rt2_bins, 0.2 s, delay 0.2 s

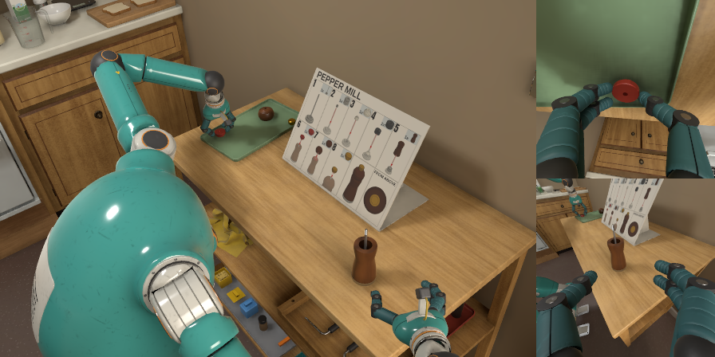R 470 -319 158, 25 89 -37, 96 -27 0, 80, tips 0 -49 146, 12 48 147, -12 48 147. L 328 593 26, 3 35 -94, -98 -19 -10, 34, tips 0 26 145, 12 -26 146, -12 -25 146. Base. Camera 92 -820 960, 21 74 -64, 94 -33 -8

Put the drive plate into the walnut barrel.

0 128 128 128 128 128 128 93 128 128 128 128 128 128 128 128 128 128 128 128 128 128 128 224 128 124 127 128 131 128 128 132 127 128 128 128
